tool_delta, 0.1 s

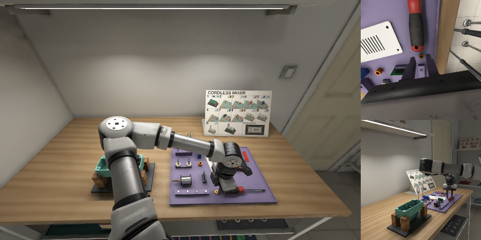R 164 585 294, -1 100 1, 19 1 -98, 27. Base. Camera 637, 0 60 80, 100 0 0

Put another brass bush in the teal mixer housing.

R500500510500501500500
